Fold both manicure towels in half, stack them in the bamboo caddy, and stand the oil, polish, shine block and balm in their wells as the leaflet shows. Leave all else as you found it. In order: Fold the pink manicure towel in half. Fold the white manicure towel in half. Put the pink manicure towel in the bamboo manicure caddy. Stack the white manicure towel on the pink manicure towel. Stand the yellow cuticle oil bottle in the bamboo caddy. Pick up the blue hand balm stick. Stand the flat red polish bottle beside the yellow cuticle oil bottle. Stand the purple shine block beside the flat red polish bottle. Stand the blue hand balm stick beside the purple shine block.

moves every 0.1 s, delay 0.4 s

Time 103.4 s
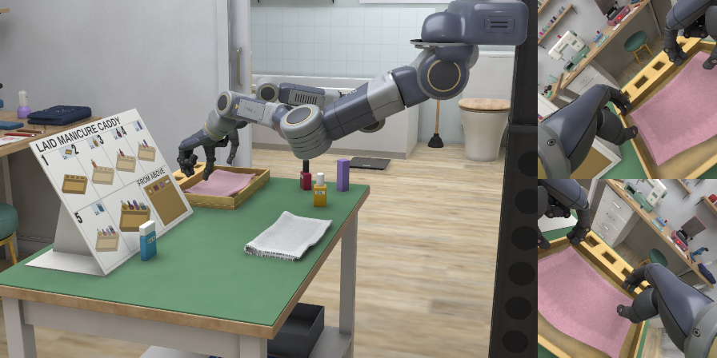C515 R469618728492600497401492513034t515522625i524572625m506572625r490540566l479539560e574588739 L455618688495600507586508449036t514478624i523428625m506428625r490460566l479461560e521575603

R524504453499501497500 L523504453499501497500e521510462
R524504453500501497500 L523504453498501497500
R524504452500501497500 L522504452498502497500
R523504452499501497500 L522505452498502497500
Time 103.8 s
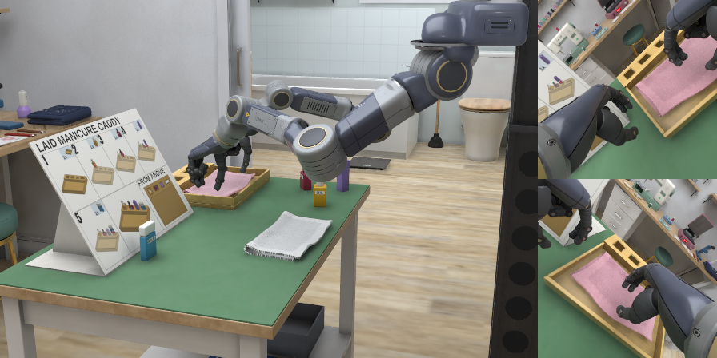C515 R479620706496600496401496515035t515522625i524572625m506572625r490540566l479539560e577594733 L464620667498600506586504448037t514479624i523427626m506427625r490460566l479461560e529582584

R523504453499501497500e495502484 L522505453498501497500e530506470
R524503453e494500483 L522504454498501497500e531504472
R524503453500501498500e493500480 L522504454498501498500e533504474
R524504453499501497500 L522504454498501498500
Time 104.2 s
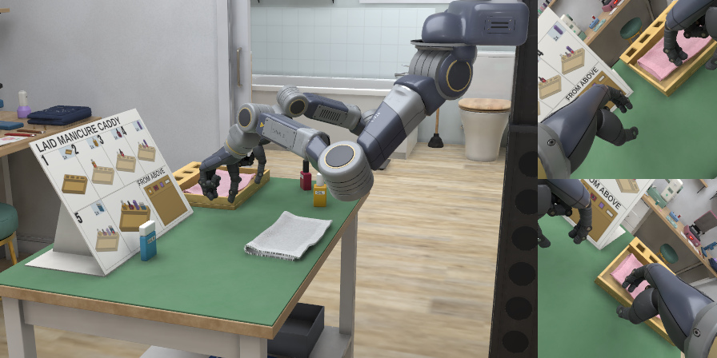C515 R489622685500600496401500516035t515522625i524572625m506572625r490540566l479539560e577597725 L474622646502600503585500447037t514479624i523427626m506427625r490460566l479461560e541586568

R523504454499501497500 L521504454498501497500
R521503458500500497500 L519503459499501497500
R518503465500500498500 L517503465499501498500
R512502476499501499500 L513502476
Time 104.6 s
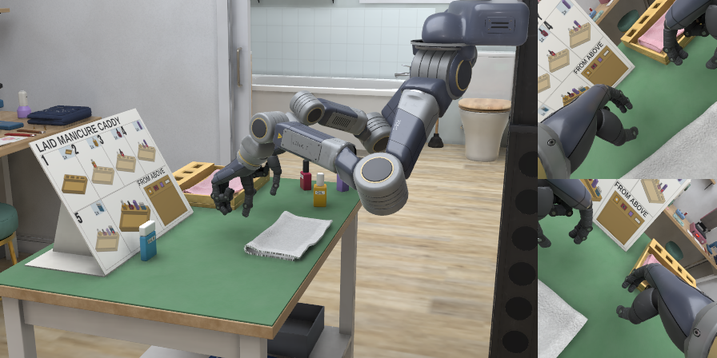C515 R499624664503600495402504518035t515522625i524572625m506572625r490540566l479539560e574598717 L483624625505600501584496446037t514479624i523427626m506427625r490460566l479461560e556589556

R508500486 L508500485499500499500
R504499494 L504499494
R502500499500500499500
hold
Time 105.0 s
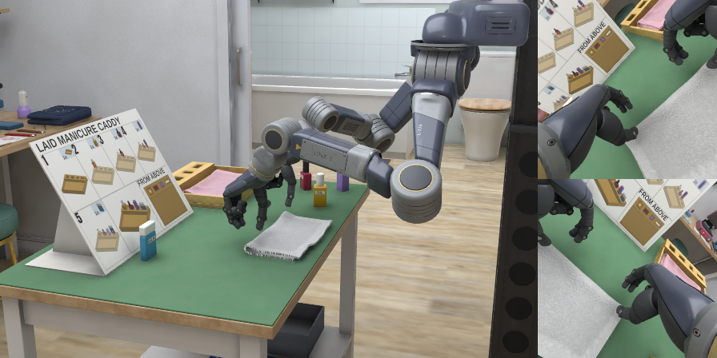C515 R506626648506600495402507519035t515522625i524572625m506572625r490540566l479539560e572597708 L490626609508600500583493445037t514479624i523427626m506427625r490460566l479461560e569590551

hold
hold
hold
R501499501
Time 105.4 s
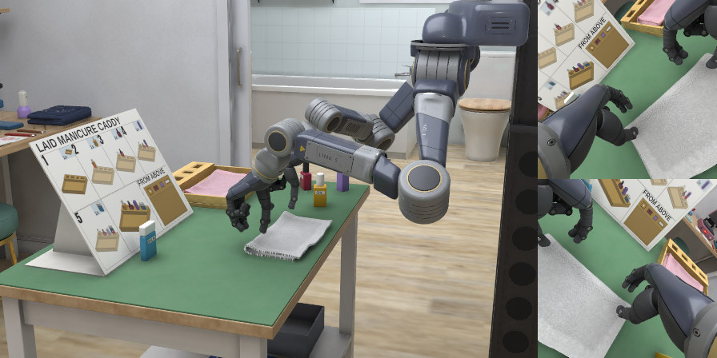C515 R507626646507600495402508519035t515522625i524572625m506572625r490540566l479539560e571597707 L490626608509600499583492445037t514479624i523427626m506427625r490460566l479461560e570590550

R501499502 L501500501
Le497496498
L501499501
hold
L501499501
R501501500 L502501501
R502504500500499500500 L503505500
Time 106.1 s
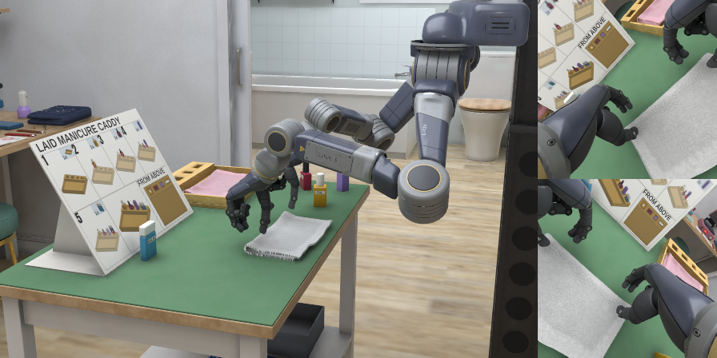C515 R507626647507600495402508519035t515522625i524572625m506572625r490540566l479539560e572597707 L490626608509600499583492445037t514479624i523427626m506427625r490460566l479461560e569589549

R502510500 L503509500
R502515501 L503514499
R501516501 L503516500
R501514500 L502514501
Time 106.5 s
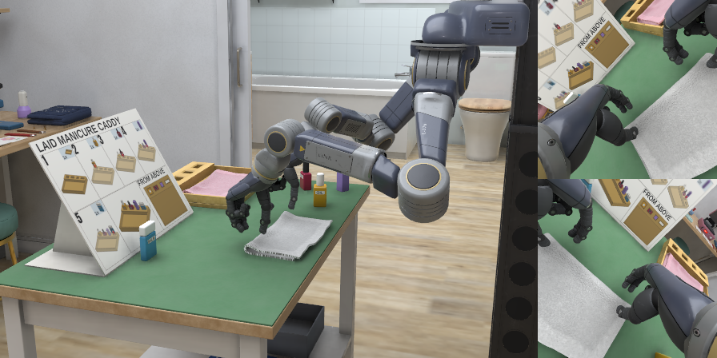C515 R507626647507600495402508519035t515522625i524572625m506572625r490540566l479539560e572597707 L491627608509600499583492445037t514479624i523427626m506427625r490460566l479461560e570589550

R501509500 L501509500
R501505500 L501505500
R501503501 L501503500500499500500
Re499499503 Lt501500500
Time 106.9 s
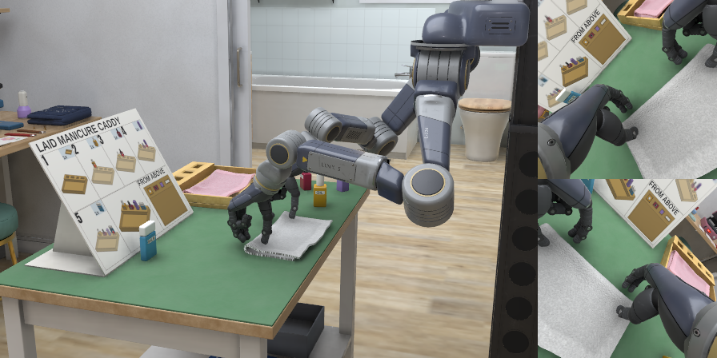C515 R507633647507600495402508518035t515522625i524572625m506572625r490540566l479539560e574599707 L491633608509600499583492445037t514479624i523427626m506427625r490460566l479461560e573592551

hold
hold
Rt500506500i500496500m500495500 Lt501496501i500506500m500504501
R501501500500500501500 Lt500496500
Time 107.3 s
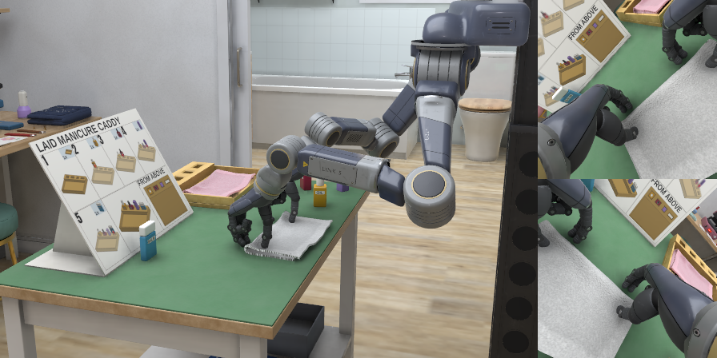C515 R507634647507600495402508518035t515522625i524572625m506572625r490540566l479539560e574599708 L491635608508600499583492445036t514479624i523427626m506427625r490460566l479461560e573593552

Rt500507500i500496500m500495500 Lt500495500i500506500m500505500
R501501501t501502499i500496500m500495500 Lt500494500i500506500m500506500
R500501502500500500500i500496500m500495500 Li500506500m500506500
Ri500496500m500495500 Lt500499500i500506500m500505500
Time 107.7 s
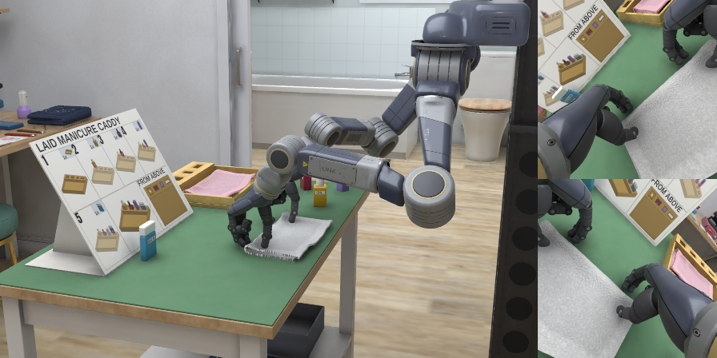C515 R507634646507600495402508518031t514523625i524569625m506568625r490540566l479539560e574599708 L491634608509600499583492445032t515478625i523432626m506430626r490460566l479461560e573593552

R500501501t501501500i500495500m500495500 Li500506499m500506499
Ri500495500m500495500 Li500507499m500506499
Rt500501500i500495500m500495500 Li500506500m500505500
Ri500495500m500495500 Li500505500m500504500
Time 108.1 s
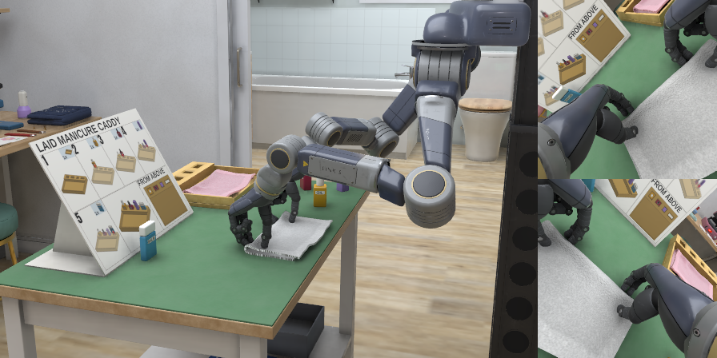C515 R507634647507600494402508518026t515523624i524565625m506562625r490540566l479539560e574599708 L491634607509600499583492445024t515477625i523439626m506437626r490460566l479461560e573592552

Ri500495500m500495500 Li500506500m500504501
Ri500495500m500495500 Li500507499m500505500
Ri500494500m500495500 Li500507498m500506499
Ri499494500m500494500 Li499506498m500506499
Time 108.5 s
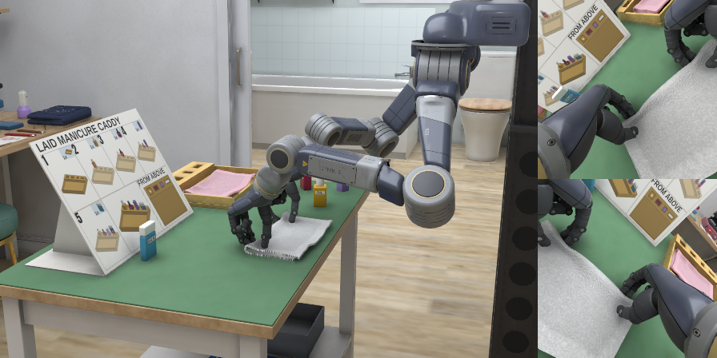C515 R507634647507600494402508518020t515522624i524559625m506556625r490540566l479539560e574599708 L491634608509600499583492445019t515478625i524445626m506443625r490460566l479461560e573593552

Ri499493499m500494499 Lm500506500
Rt501505500i499496499m500498499 Lt501490499i498502499m500502499
Rt501514498i498493498m500495497r500500499l500501499 Lt501481496i498506498m499504497r500500497l500500498
Rt502522495i497491496m499492495r500500497l501500497 Lt502473493i497509496m499508495
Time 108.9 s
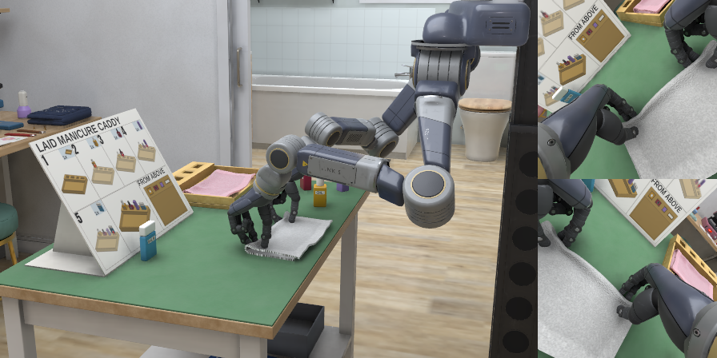C515 R507634647507600494402508518015t514522625i525554626m506551626r490540566l479539560e574599708 L491634608509600499583492445014t515479625i525450625m507449625r490460566l479461560e573593552

Rt503527492i497489495m499489494l501500497 Lt502474492i497510495r500500497l501500497
Rr500500497l501500497 Lt502477493i497509496m499507496r500500497
Rr500500497l501500497 Lt502477493m498507496r500500497l501499497
Rr500500497 Lt502476492m498508496r500500497
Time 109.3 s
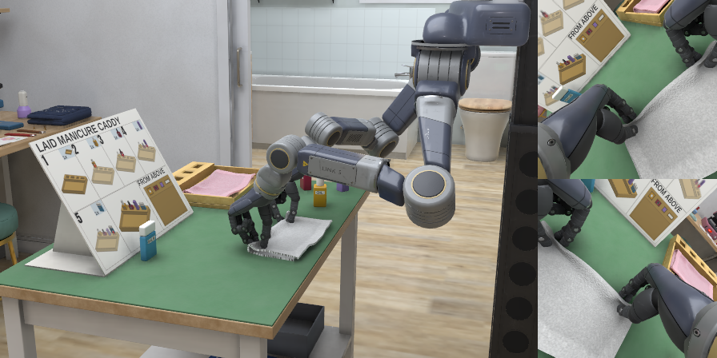C515 R507634646507600494402508518004t515528624i523547625m506546624r490540565l479539559e574599708 L492634607509600499583492445003t515472624i524454624m506454623r490460564l479461558e573593552

Rr500500497l500500498 Lt502475492m497509496r500500497l500500498
Rr500501497l500500498 Lr500499497l500500498
Ri496490496l500501498 Ll500500498
R501498501r500501498 L501499501t502474492r500499498l500499498
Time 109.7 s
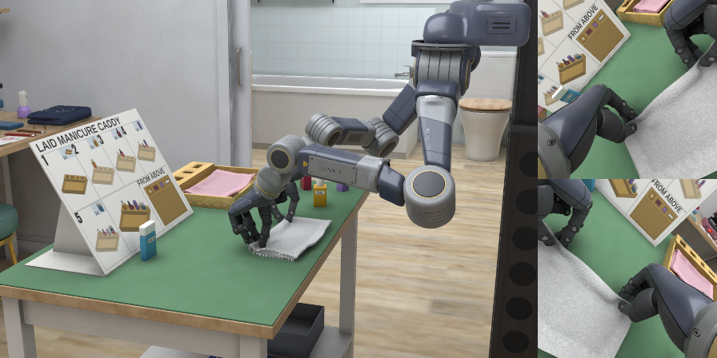C515 R507634646507600494402508518001t515530624i524547625m503545624r490540561l479539555e574599708 L491634607509600499583492446002t515472624i525455624m507454624r490460561l479460555e573593552

R501494501l500501499 L501494501
R501485501500500501500r499501498l500501499 L502486500500500501500r499499499l500499499
R502474501500500502500 L503475500501500502500l500499499
R504465501501500503500r500501499l500501499 L503465499501500502500r500499499
